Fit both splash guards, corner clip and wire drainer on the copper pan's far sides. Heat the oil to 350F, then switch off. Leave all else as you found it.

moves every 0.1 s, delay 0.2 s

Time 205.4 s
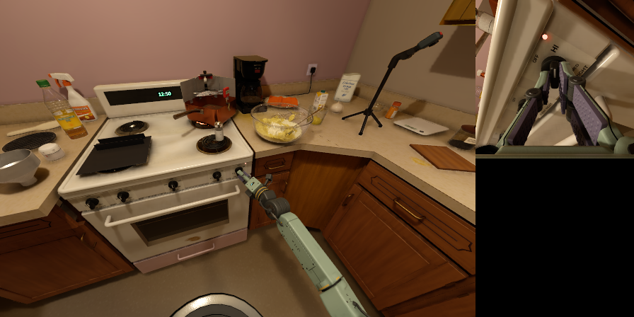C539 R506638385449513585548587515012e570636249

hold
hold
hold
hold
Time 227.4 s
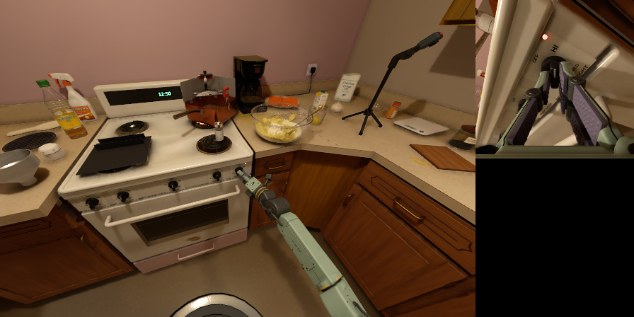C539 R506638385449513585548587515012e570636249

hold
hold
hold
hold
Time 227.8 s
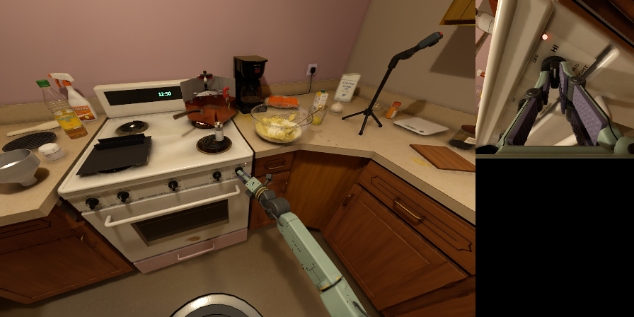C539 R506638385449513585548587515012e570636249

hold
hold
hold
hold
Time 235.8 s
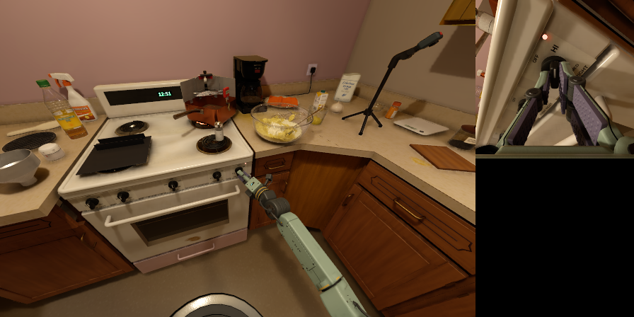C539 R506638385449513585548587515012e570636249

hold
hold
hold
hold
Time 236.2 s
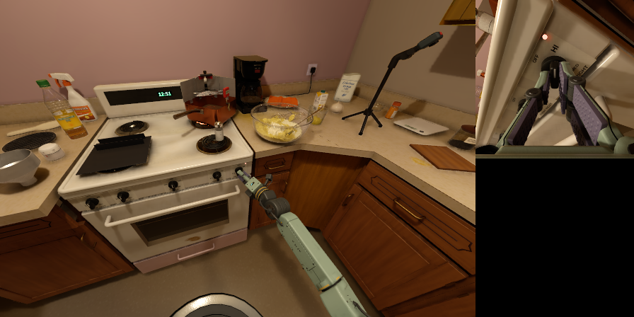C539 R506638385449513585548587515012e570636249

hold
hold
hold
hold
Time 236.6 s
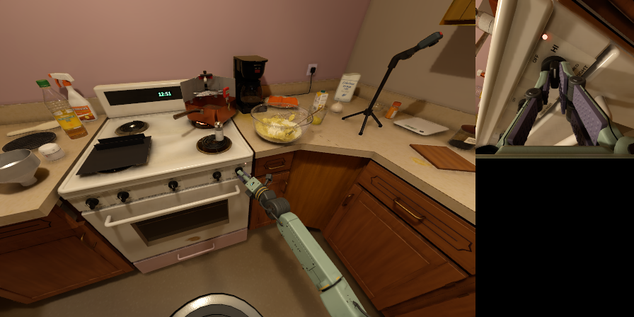C539 R506638385449513585548587515012e570636249

hold
hold
hold
hold
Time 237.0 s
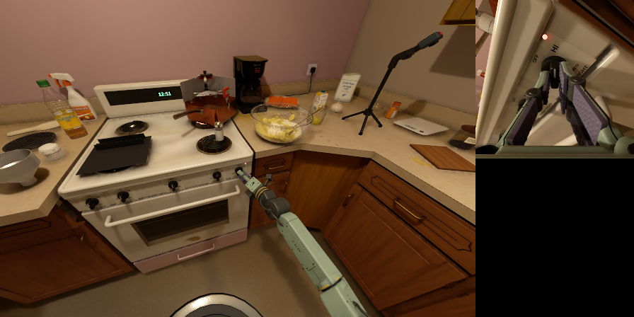C539 R506638385449513585548587515012e570636249

hold
hold
hold
hold
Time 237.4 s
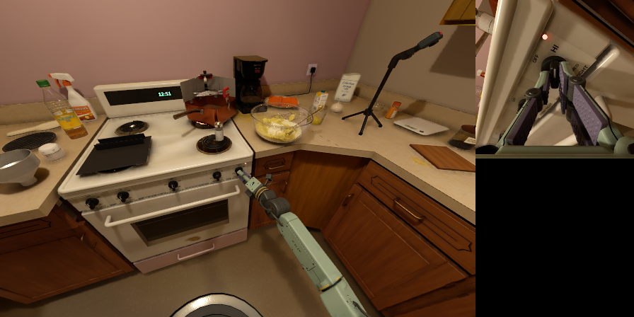C539 R506638385449513585548587515012e570636249

hold
hold
hold
hold
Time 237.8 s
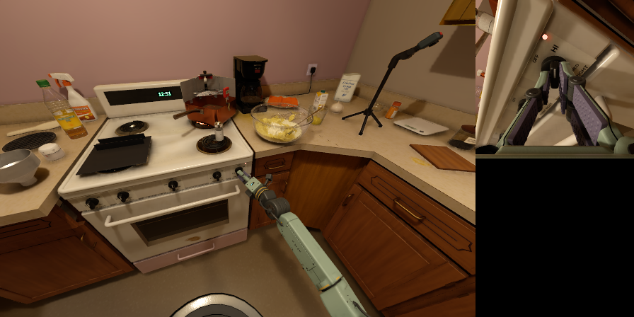C539 R506638385449513585548587515012e570636249

hold
hold
hold
hold
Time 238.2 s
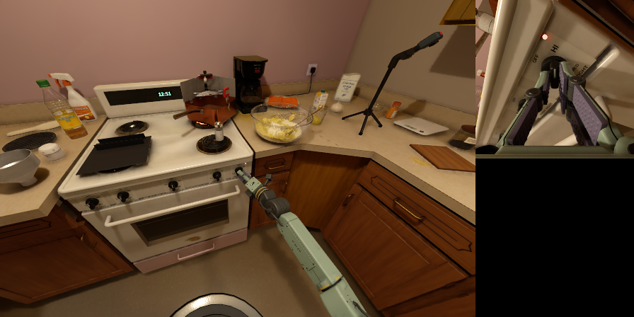C539 R506638385449513585548587515012e570636249

hold
hold
hold
hold
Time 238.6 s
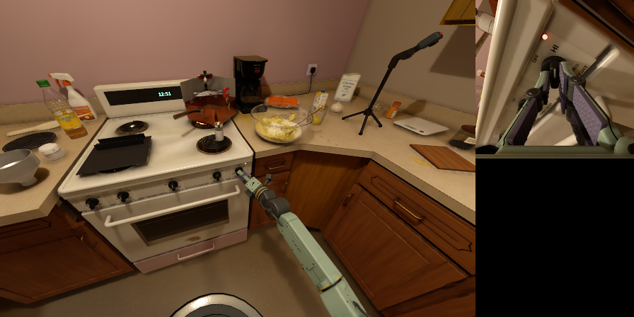C539 R506638385449513585548587515012e570636249

hold
hold
hold
hold
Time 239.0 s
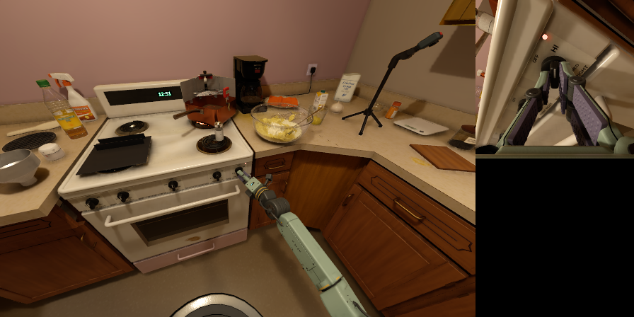C539 R506638385449513585548587515012e570636249

hold
hold
hold
hold
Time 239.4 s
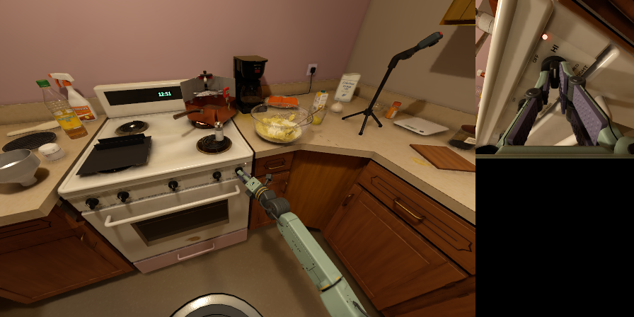C539 R506638385449513585548587515012e570636249

hold
hold
hold
hold
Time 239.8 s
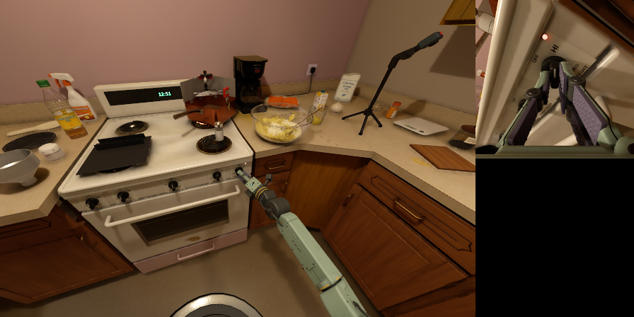C539 R506638385449513585548587515012e570636249

hold
hold
hold
hold
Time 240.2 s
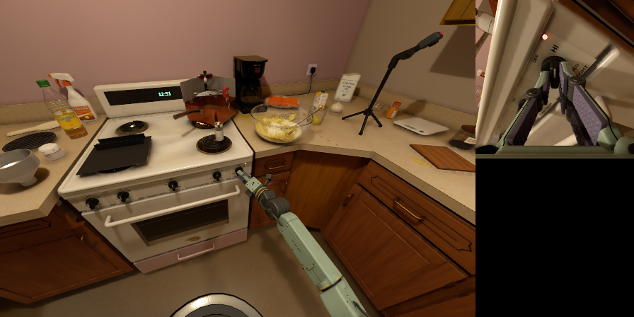C539 R506638385449513585548587515012e570636249

hold
hold
hold
hold
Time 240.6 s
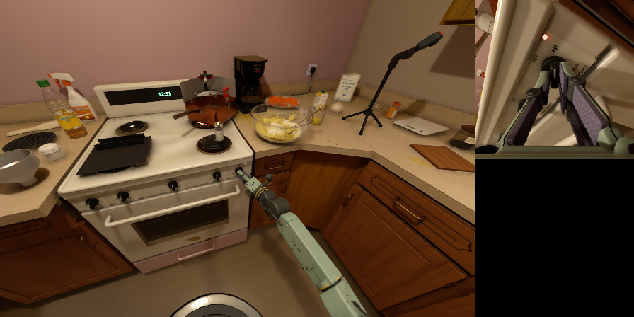C539 R506638385449513585548587515012e570636249

hold
hold
hold
hold
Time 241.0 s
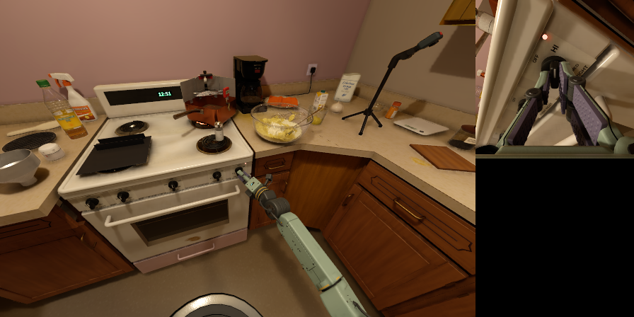C539 R506638385449513585548587515012e570636249

hold
hold
hold
hold
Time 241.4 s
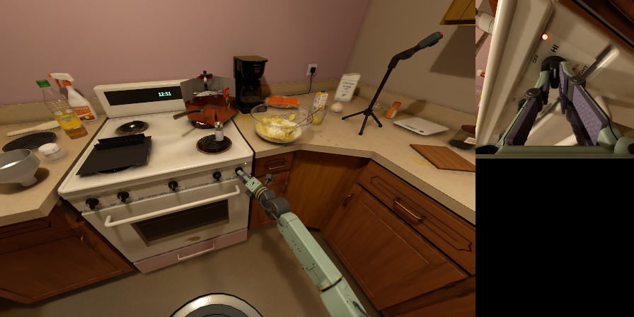C539 R506638385449513585548587515012e570636249

hold
hold
hold
hold
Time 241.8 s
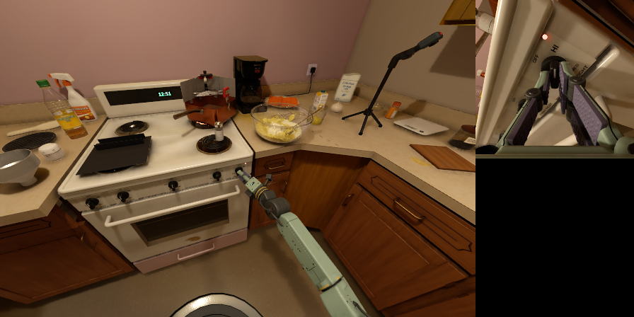C539 R506638385449513585548587515012e570636249

hold
hold
hold
hold
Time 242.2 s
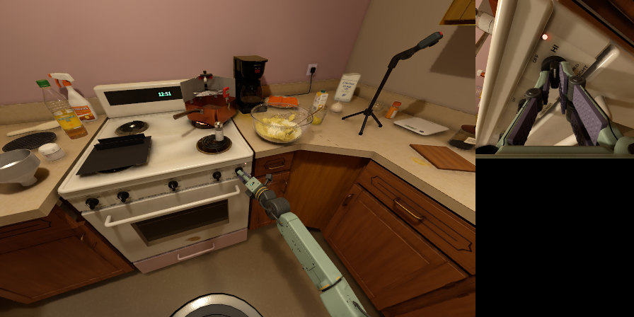C539 R506638385449513585548587515012e570636249

hold
hold
hold
hold
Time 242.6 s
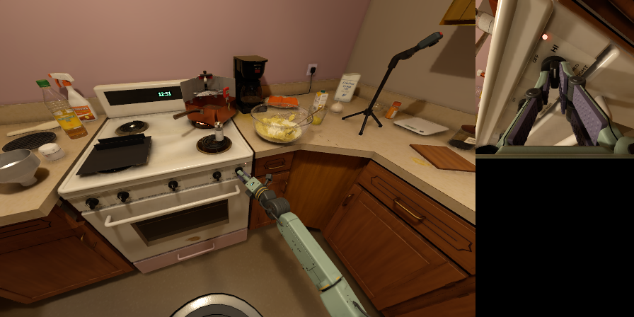C539 R506638385449513585548587515012e570636249

hold
hold
hold
hold
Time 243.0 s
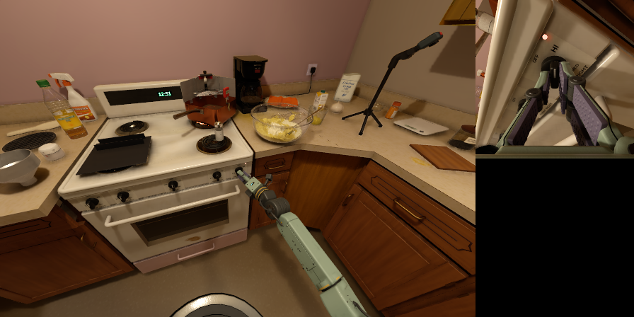C539 R506638385449513585548587515012e570636249

hold
hold
hold
hold
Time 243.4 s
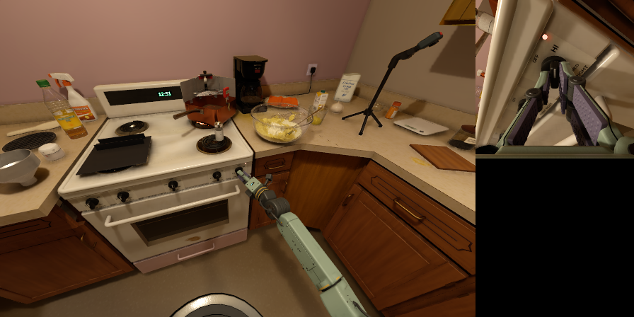C539 R506638385449513585548587515012e570636249

hold
hold
hold
hold
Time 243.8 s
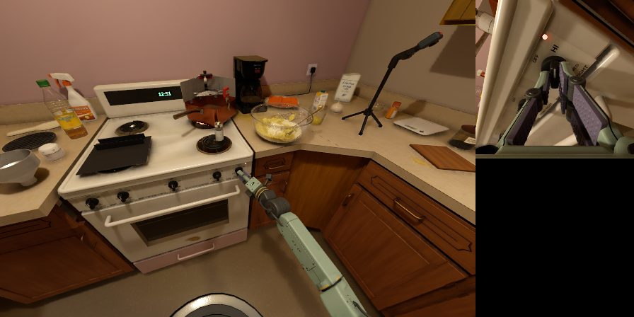C539 R506638385449513585548587515012e570636249

hold
hold
hold
hold
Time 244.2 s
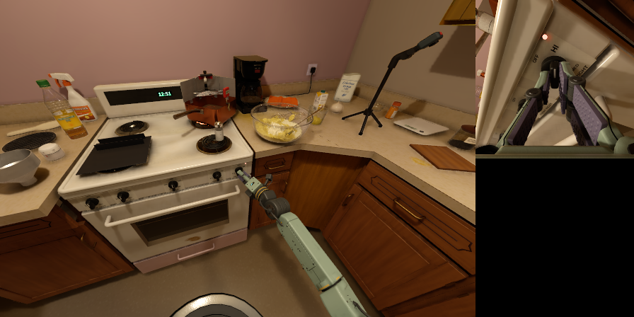C539 R506638385449513585548587515012e570636249

hold
hold
hold
hold
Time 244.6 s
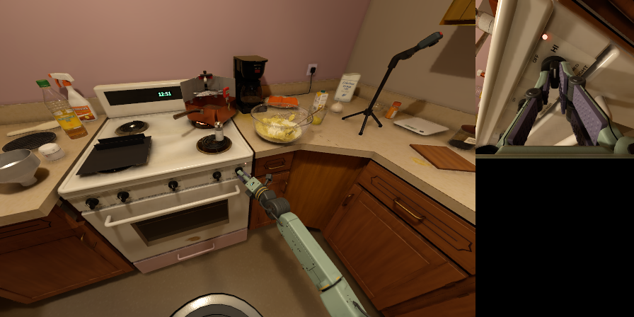C539 R506638385449513585548587515012e570636249

hold
hold
hold
hold
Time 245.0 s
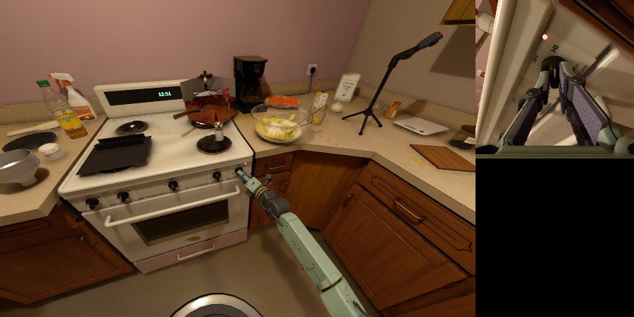C539 R506638385449513585548587515012e570636249

hold
hold
hold
hold
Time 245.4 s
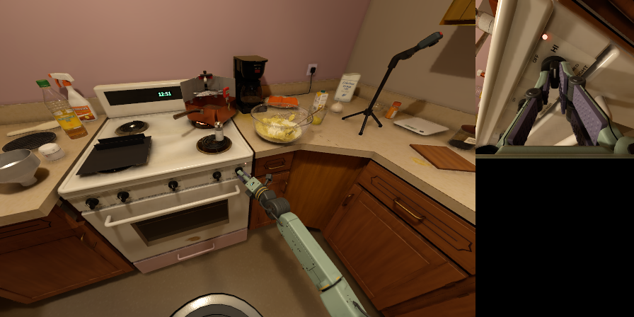C539 R506638385449513585548587515012e570636249

hold
hold
hold
hold
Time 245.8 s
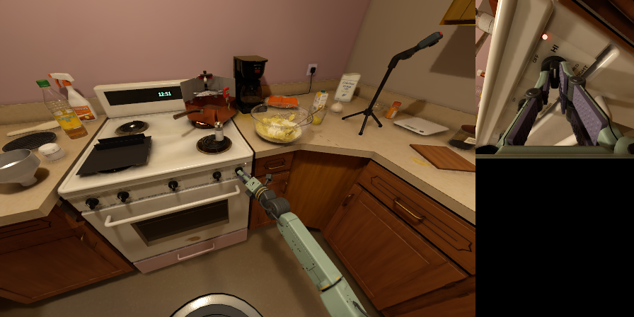C539 R506638385449513585548587515012e570636249

hold
hold
hold
hold
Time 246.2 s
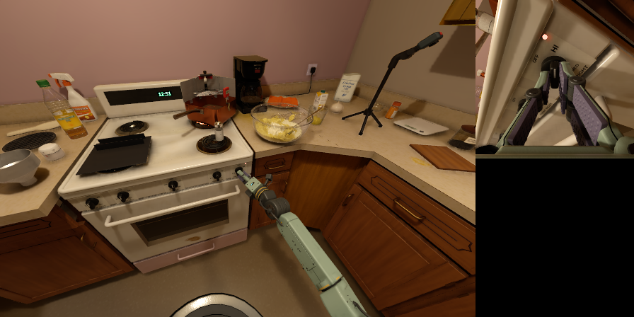C539 R506638385449513585548587515012e570636249

hold
hold
hold
hold
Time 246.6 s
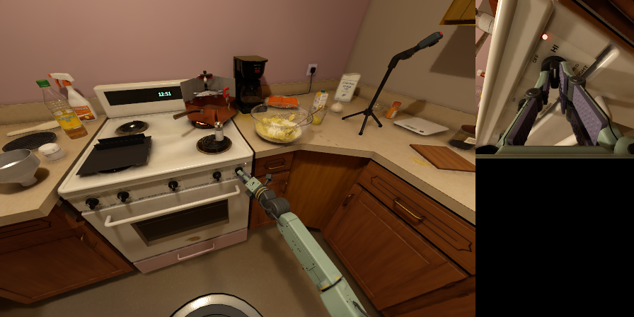C539 R506638385449513585548587515012e570636249

hold
hold
hold
hold
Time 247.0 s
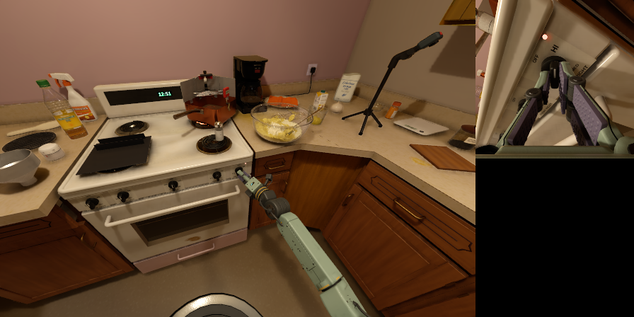C539 R506638385449513585548587515012e570636249

hold
hold
hold
hold
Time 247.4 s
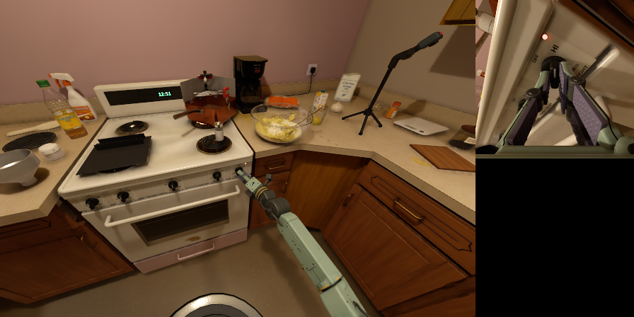C539 R506638385449513585548587515012e570636249

hold
hold
hold
hold
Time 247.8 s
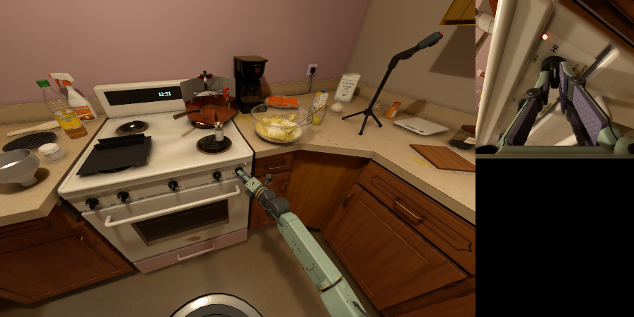C539 R506638385449513585548587515012e570636249

hold
hold
hold
hold
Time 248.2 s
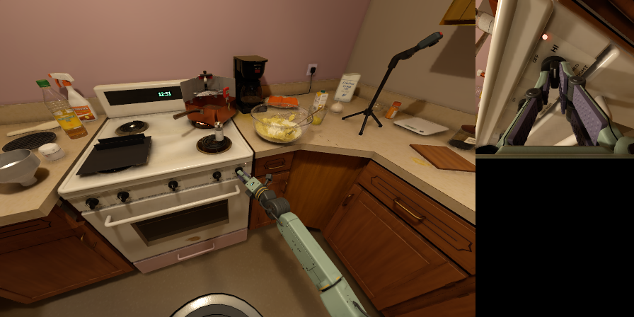C539 R506638385449513585548587515012e570636249

hold
hold
hold
hold
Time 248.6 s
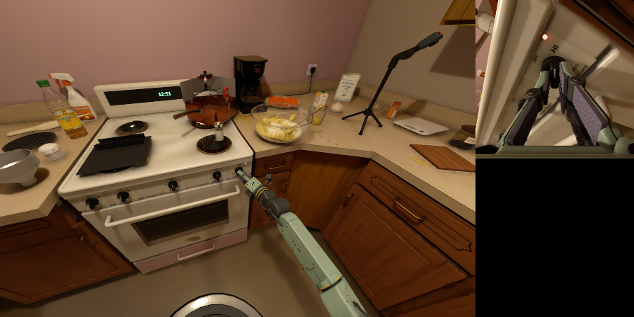C539 R506638385449513585548587515012e570636249

hold
hold
hold
hold
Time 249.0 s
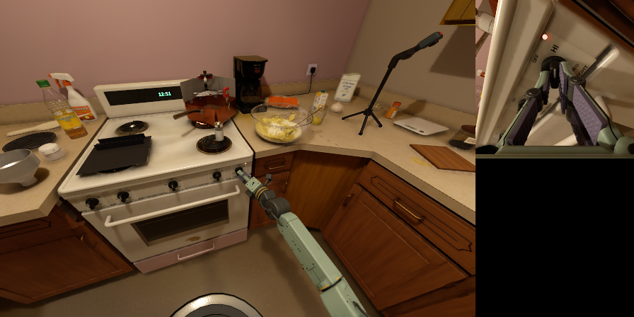C539 R506638385449513585548587515012e570636249

hold
hold
hold
hold
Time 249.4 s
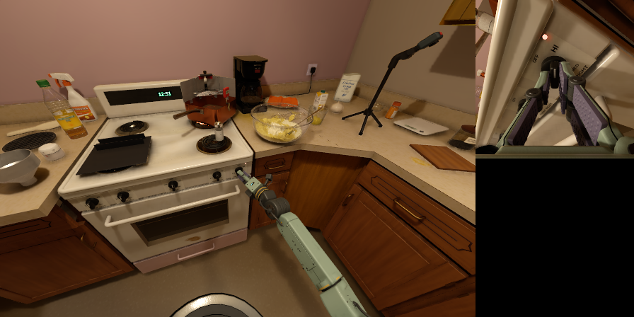C539 R506638385449513585548587515012e570636249

hold
hold
hold
hold
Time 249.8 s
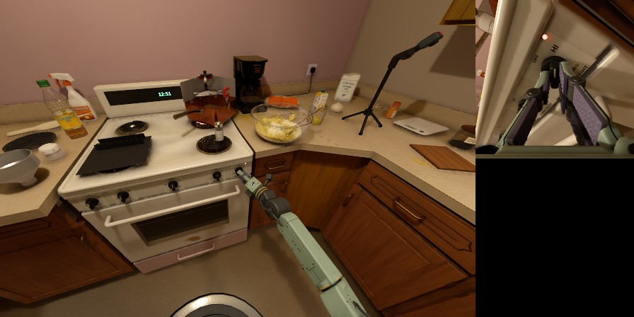C539 R506638385449513585548587515012e570636249

hold
hold
hold
hold
